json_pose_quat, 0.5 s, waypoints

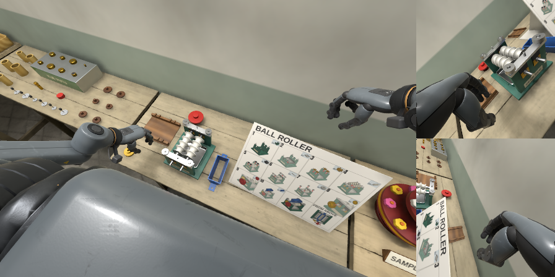R 521 -215 1149, 0 -1 -100, 78 62 0, 21, tips 17 28 123, 25 66 125, 6 65 125, -13 40 67. L 314 391 923, 0 0 -100, -96 28 0, 37, tips 17 -20 123, 26 -73 124, 6 -73 125, -13 -40 66. Base. Head 22 60. Camera 111 25 1549, 46 18 -87, 37 -93 0
{"right": {"position": [0.521, -0.215, 1.149], "rotation": [0.004, 0.433, 0.901, -0.004], "gripper": 0.021, "thumb": [0.017, 0.028, 0.123], "index": [0.025, 0.066, 0.125], "middle": [0.006, 0.065, 0.125], "ring": [-0.013, 0.040, 0.067]}, "left": {"position": [0.314, 0.391, 0.923], "rotation": [0.001, -0.601, 0.799, 0.000], "gripper": 0.037, "thumb": [0.017, -0.020, 0.123], "index": [0.026, -0.073, 0.124], "middle": [0.006, -0.073, 0.125], "ring": [-0.013, -0.040, 0.066]}, "base": [0.000, 0.000, 0.000], "head": [0.379, 1.051]}

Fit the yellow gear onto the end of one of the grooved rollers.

{"right": {"ring": [-0.013, 0.040, 0.066]}, "left": {"position": [0.308, 0.504, 0.866], "rotation": [0.003, -0.642, 0.767, 0.001], "gripper": 0.041, "thumb": [0.017, -0.018, 0.123], "index": [0.026, -0.075, 0.124], "middle": [0.006, -0.076, 0.125]}}
